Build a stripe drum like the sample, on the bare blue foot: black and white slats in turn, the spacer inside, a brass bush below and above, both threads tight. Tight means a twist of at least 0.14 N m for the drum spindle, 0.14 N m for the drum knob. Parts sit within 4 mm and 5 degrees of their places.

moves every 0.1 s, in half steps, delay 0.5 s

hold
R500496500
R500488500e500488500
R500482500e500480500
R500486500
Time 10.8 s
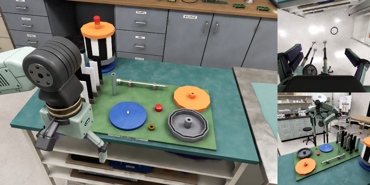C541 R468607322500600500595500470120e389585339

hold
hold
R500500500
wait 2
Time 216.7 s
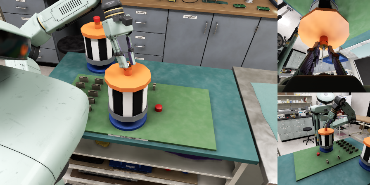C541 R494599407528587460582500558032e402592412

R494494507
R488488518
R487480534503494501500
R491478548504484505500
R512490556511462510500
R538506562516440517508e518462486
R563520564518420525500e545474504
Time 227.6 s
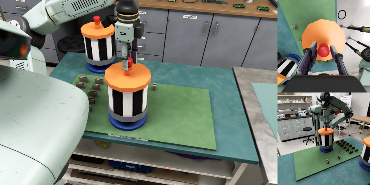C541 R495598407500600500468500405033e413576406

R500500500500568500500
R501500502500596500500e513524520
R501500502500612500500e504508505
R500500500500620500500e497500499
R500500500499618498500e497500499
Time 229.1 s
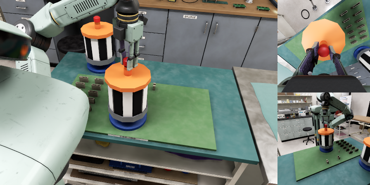C541 R495598407500600500442500581030e415580410

R500500500498620501500e500500500
R500500500498622501500e500500500
R500500500498620501500e501500502
R500500500498622501500e503500501
R500500500500620500500e502500499
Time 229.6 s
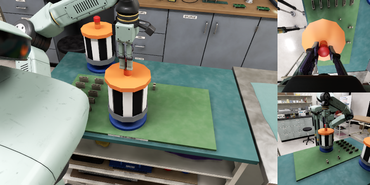C541 R495598407500600500545500589030e415581410

R500500500500622500500e502500499
R500500500501620502500e502498499
R500500500501620502500e502498499
R500500500500620500500e500498500
R500500500500618500500e500498500
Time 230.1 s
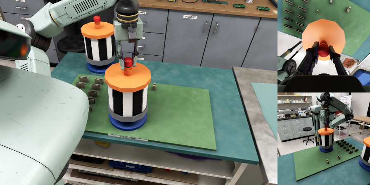C541 R495598407501600500600499499030e415581410

R500500500500598500500e502498499
R500500500500570500500e502500499
R500500500500540500500
hold
hold
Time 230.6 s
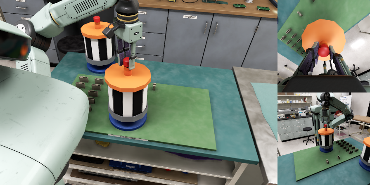C541 R495599407500600500545500411030e415581410

R500500500500500500512
hold
hold
hold
R500500500500494500500
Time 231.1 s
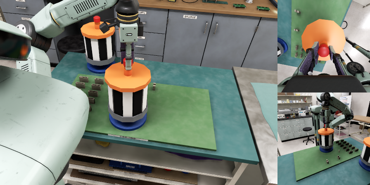C541 R495599407500600500514500401030e416581410

R500500500500464500500e498492495
R500500500501432502500
R500500500501402502500e485468472
R501500502502386499500e488476477
R501500502500378500500e494492492
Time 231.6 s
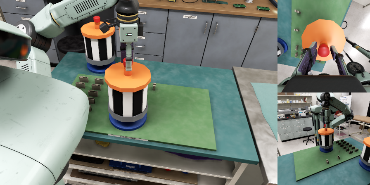C541 R495599407500600500515500401042e416581410

R500500500500376500500e499500498
R500500500500378500500e500502500
R500500500502380499500e498502501
R500500500500380500500e499500503
R500500500500378500500e499502503
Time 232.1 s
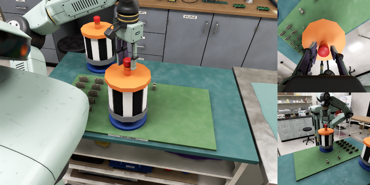C541 R495599407500600500585500447042e413576406

R500500500500380500500e500502500
R500500500500378500500e500502500
R500500500500376500500e500500500
R500500500500376500500e500500500
R500500500500380500500e500500500
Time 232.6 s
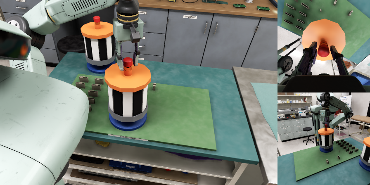C541 R495599407500600500585500552042e413576406

R500500500500380500500e500500500
R500500500500378500500e500500500
R498500501500378500500e500500500
R498500501500378500500e501500502
R500500500500378500500e501500502
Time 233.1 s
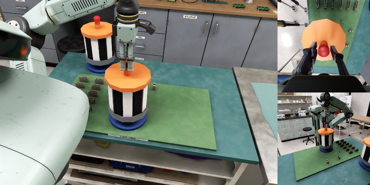C541 R495599407500600500491500600042e413576406

R500500500501376502500e503500501
R500500500501378502500e502500499
R500500500500378500500e500500500
R500500500500376500500e500500500
R500500500500378500500e501500502
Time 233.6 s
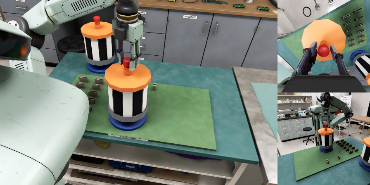C541 R495599407500600500407500536042e413576406

R502500499500384500500e501502502
R502500499500404500500e500500500
R500500500500428500460e500500500
R500500500500460500460
R500500500500486500460
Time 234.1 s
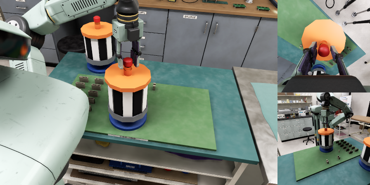C541 R495599407500600500427500432042e413576406

hold
hold
hold
R500500500500506500500
R498500501500534500500e511522519
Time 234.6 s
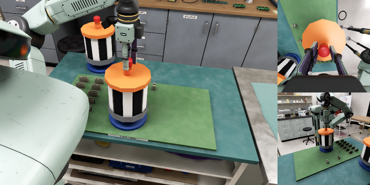C541 R495599407500600500473500404031e413576406

R498500501500568500500
R500500500500598500500e515524524
R500500500500614500500e506506508
R500500500500622500500e500500500
R501500502500622500500e499500498
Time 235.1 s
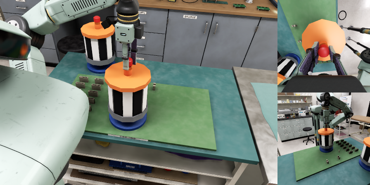C541 R495599407500600500463500407030e414578407

R501500502500620500500e499500498
R501500502500622500500e500500500
R501500502500624500500e500500500
R501500502500620500500e500498500
R501500502500622500500e500498500
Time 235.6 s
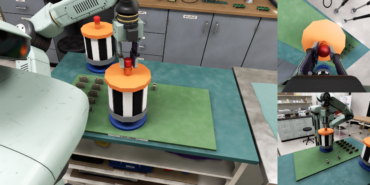C541 R495599407500600500402500481030e415581410

R501500502500622500500e500500500
R503500501500622500500e500500500
R503500501500620500500e500500500
R502500499500622500500e499498498
R502500499500622500500e499500498
